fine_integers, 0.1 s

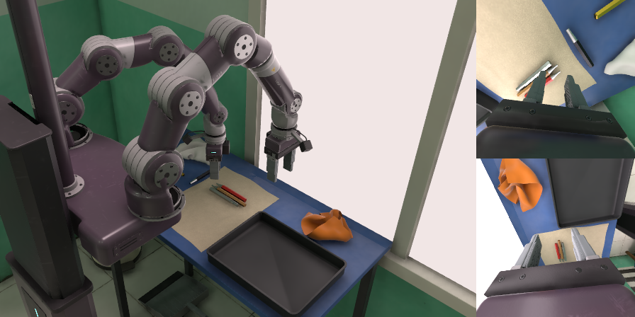R 450 -237 216, -1 0 -100, -100 -1 1, 60. L 460 35 68, 0 0 -100, 76 65 0, 38. Base. Camera -444 -913 1041, 60 56 -58, 69 -72 1
45029,-23739,21565,22274,-22099,-103,6000,46028,3465,6798,-13106,-28495,-6,3839,0,0,0

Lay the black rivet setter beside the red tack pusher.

45015,-23754,21570,22252,-22112,-94,6000,46096,4702,6811,-10951,-29384,7,3839,2,9,0
